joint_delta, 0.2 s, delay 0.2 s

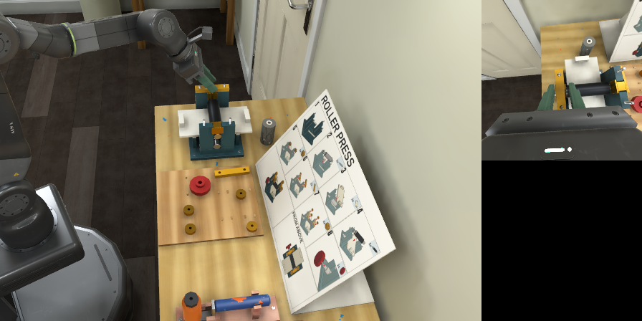R joints -9 22 79 -23 51 43, 644 -34 147, 52 -23 -82, -40 -92 0, 28. Torso joints 227. Base. Camera 198 -833 937, 37 52 -77, 85 -52 5

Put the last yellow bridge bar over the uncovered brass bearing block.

R588453529567479379500 B500500500
